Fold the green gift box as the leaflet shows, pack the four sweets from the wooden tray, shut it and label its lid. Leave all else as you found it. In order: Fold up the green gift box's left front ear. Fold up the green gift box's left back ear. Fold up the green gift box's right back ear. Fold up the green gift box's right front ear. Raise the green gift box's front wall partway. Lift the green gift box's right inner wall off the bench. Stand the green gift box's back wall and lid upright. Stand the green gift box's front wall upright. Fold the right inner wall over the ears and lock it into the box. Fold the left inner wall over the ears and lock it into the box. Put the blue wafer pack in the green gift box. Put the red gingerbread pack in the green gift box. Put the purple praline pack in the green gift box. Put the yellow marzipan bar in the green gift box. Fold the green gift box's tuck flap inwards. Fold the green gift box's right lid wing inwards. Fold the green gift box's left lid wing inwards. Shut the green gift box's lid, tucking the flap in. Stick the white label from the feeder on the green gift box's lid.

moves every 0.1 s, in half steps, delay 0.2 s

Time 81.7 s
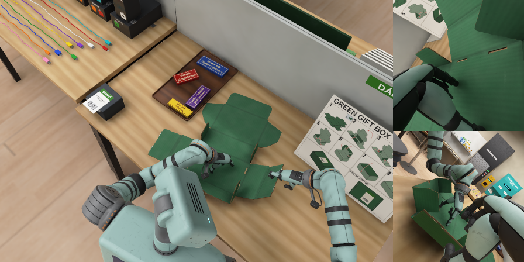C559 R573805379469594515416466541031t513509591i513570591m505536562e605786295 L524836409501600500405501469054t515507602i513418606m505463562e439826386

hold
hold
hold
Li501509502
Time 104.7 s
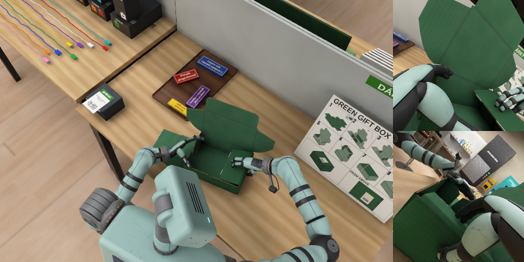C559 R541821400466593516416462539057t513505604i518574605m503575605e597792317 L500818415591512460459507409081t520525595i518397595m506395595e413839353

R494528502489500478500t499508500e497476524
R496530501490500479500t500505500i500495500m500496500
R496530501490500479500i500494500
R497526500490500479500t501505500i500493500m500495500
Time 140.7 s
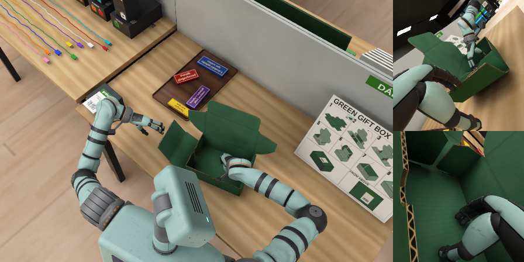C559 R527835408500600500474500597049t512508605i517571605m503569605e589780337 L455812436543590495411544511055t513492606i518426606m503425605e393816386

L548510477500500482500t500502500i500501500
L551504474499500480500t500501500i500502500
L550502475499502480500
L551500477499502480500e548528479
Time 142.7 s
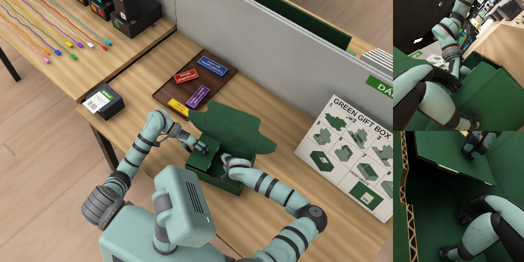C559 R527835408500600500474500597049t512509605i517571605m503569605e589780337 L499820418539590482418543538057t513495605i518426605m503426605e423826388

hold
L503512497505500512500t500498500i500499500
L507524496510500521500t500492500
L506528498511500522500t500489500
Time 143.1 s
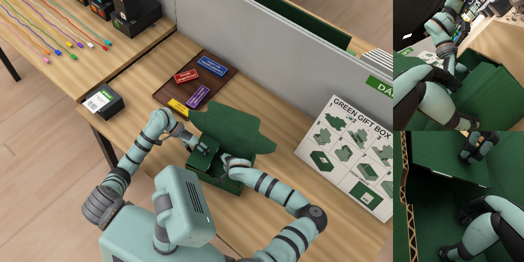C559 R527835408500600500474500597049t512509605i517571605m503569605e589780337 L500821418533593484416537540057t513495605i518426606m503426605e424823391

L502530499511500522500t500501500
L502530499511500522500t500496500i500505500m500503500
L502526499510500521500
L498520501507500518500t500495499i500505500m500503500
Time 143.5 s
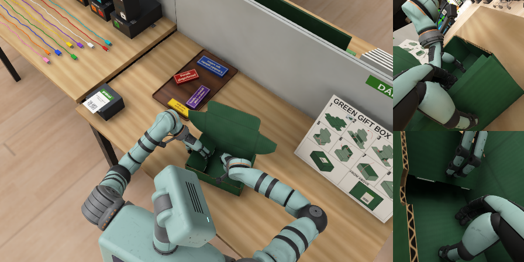C559 R527835408500600500474500597049t512509605i517571605m503569605e589780337 L500828418517598492411519542053t513491605i518425605m503426605e424822393

L497516503506500513500t500494499i500504500m500504500e508498501
L497512503505500509500t500493499i500505500m500504500
L497506500502500506500t500494500i500505500m500505500
L496504501t500493500i500506500m500505500
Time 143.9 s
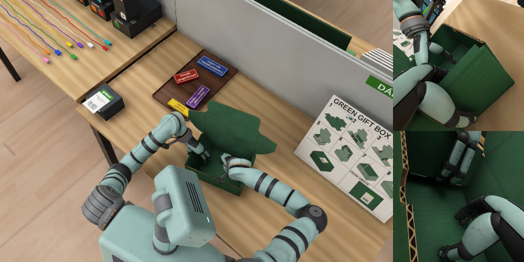C559 R527835408500600500474500597049t512509605i517571605m503569605e588780337 L499832419504600498410505543043t513486604i518431605m504430605e425821394

L496502501t500492499i500507499m500505499
L494502502499500496500t500491498i500508499m500505499
L494500502496500493500t501490498i500508499m500506499
L494500502495500491500t501490498i500508499m500505500
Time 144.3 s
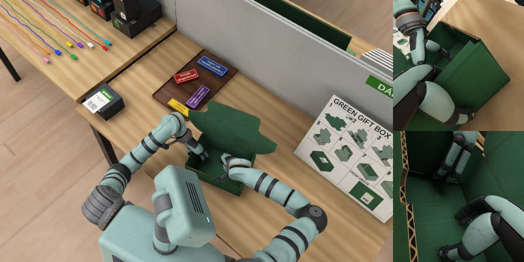C559 R527835408500600500474500597049t512509605i517571605m504569605e588780337 L498833419504600498410504543033t513481604i518436605m504435605e424821394

L494500502495500488500t501490498i500508499m500505500
L495500504494500487500t501490498i500508499m500505500
L497498503494500487500t501489498i500510498m500506499
L496498501495500488500t501488497i499510497m500507498
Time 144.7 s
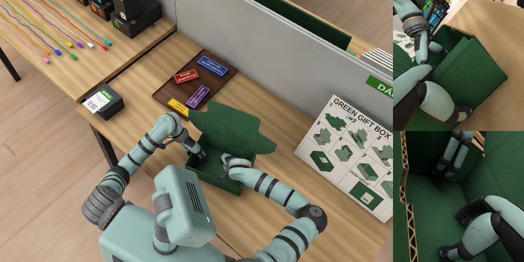C559 R527835408500600500474500597049t512509605i517571605m504569605e588780337 L497833419511599494411513543023t513475603i518440605m504439605e423822392

L496498501494500490500t501486496i499511497m500507498
L494498502t501483495i499511497m500507498
L494498502t502482494
Lt502481493i500510497
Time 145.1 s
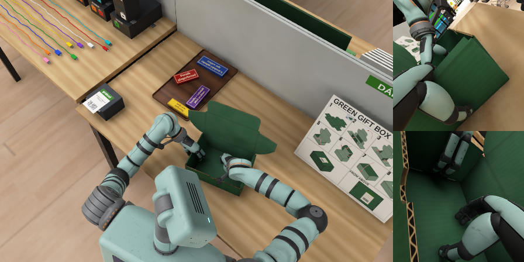C559 R527835408500600500474500597049t512509605i518571605m504570605e588780337 L497833419517598491412520542021t513476604i517443604m503443605e422823390

Lt502480493i500511497
Lt502479493m500506498
L498504501t502479492i500512496
L498510501t503478491m501507497
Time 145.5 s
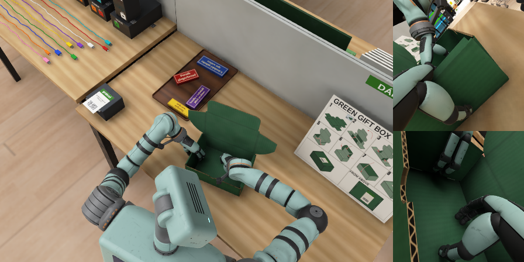C559 R527835408500600500474500597048t512509605i517571605m504570605e588780337 L497833419517598491411519542019t513475604i517444604m503443605e422823390

L498516501t503476491i500512496
L498520501498500494500t503475490
L498520501i499513496m500506498
Lt503474489i499513495
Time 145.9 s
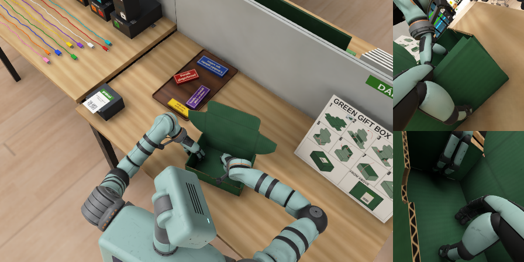C559 R527835408500600500474500597048t512510605i517571605m504570605e588780337 L497833419517598492411519542017t513475604i518446604m504445604e422823390

L498512501500500500500t503473488i499513495m500506498
L500504500504500507500t503472488i500513495
L500500500502500506500i500513495e507498505
L500496500500500503500t503473488i499513495m500505498
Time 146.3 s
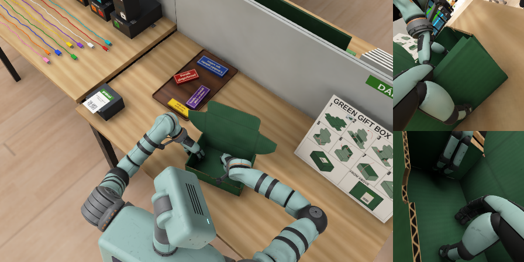C559 R527835408500600500474500597048t512510604i517571605m503570605e588780337 L497834420513599494411514542013t513473603i517448604m504447604e422823391

L500492500495500491500t504471486i499517493m500509497
L498490501489500478500t503472487
L498492501491500481500t503473488i499515494m500508497
Lt503475489i498511495m500504498
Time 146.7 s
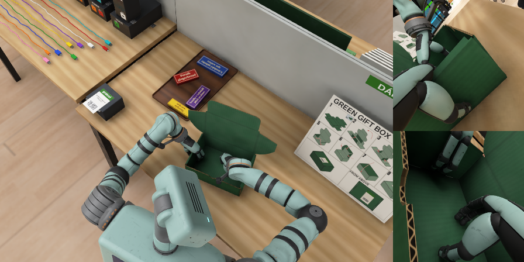C559 R527835408500600500474500597048t512509605i517570605m504569605e589780337 L496833420513599493411515542010t513472603i518450604m504449604e422822392

Lt502479492i499507497m500502499
Lt501483494i500505498m500501499
Li500505498
L497496500t502481493i499506498
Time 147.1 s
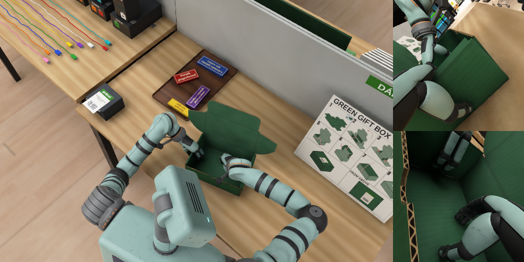C559 R527835408500600500474500597048t512509605i518570605m504569605e589780337 L496833420518598491411520542011t513473604i518450604m504449604e422824390

L497494500t502479492i500509497m500505498
Lt502480493
hold
hold
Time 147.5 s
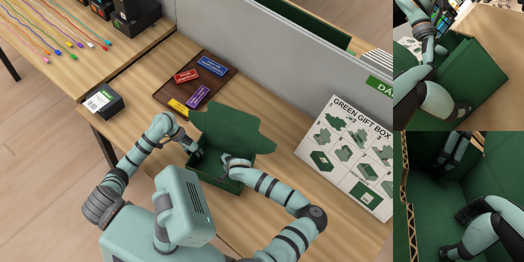C559 R527835408500600500474500597048t512509605i518570605m504569605e589780337 L496832420519598491412521542010t513472604i518449604m504449604e421824390

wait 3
L500494500
hold
hold
L499500498t501483494
L500506497t501485495i499508498m500504499
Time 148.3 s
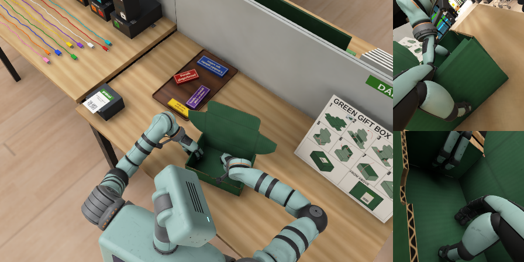C559 R527835408500600500474500597048t512509605i517570605m504569605e589780337 L496832420519598491412521542010t513471604i518449604m504449604e421824390

L502512499t501487495i499507498
L502518499t501488496i499505498m500503499
L502526499
L502530499t501489497i500503499m500501500
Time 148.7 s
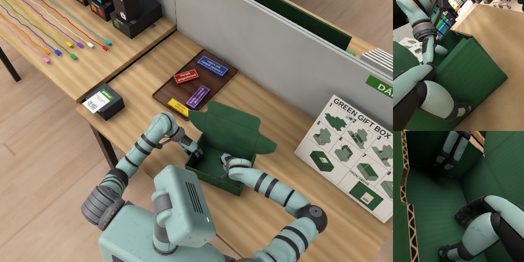C559 R527835408500600500474500597048t512509605i517570605m503569605e589780337 L496833420520598491412522542009t513471604i518450604m503450604e421824390

L502532499t501490497i500501500
hold
hold
L502526499
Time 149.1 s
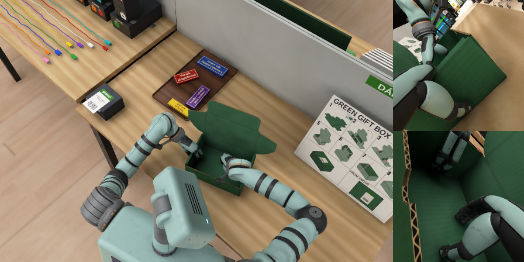C559 R527835408500600500474500597048t512510604i517570605m503570605e588780337 L496834420519598491412521542007t513471604i517452604m503451604e421824390

L502516499t501491497e506512489
L502504499e505506493
L502502499e503504495
hold
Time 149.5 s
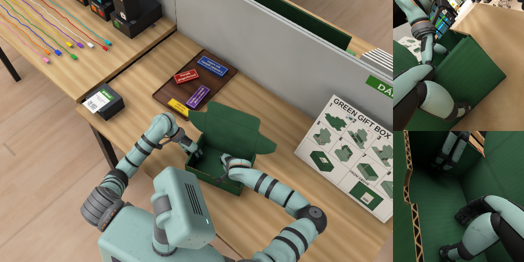C559 R527835408500600500474500597048t512509604i517570605m503570605e588780337 L496834420519598491412521542007t513471604i517452604m503451604e422824390

hold
L502500499t500495499
L502496499t500499500i500499500
L503494497t500501500m500499500
L503492497t500501500i500498500m500498500
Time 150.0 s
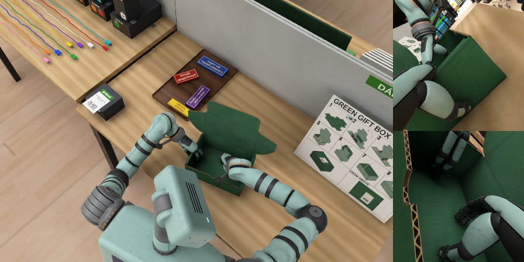C559 R527835408500600500474500597048t512509605i517570605m503569605e589780337 L496833420519598491412521542007t513471604i517452604m503451604e422824390

L504488499503500503500t500501499i500498500m500497500
L504480499505500509500t500501499i500497500m500496500
L503464497504500510500t500503499i500497500m500496500
L499448498504500510500
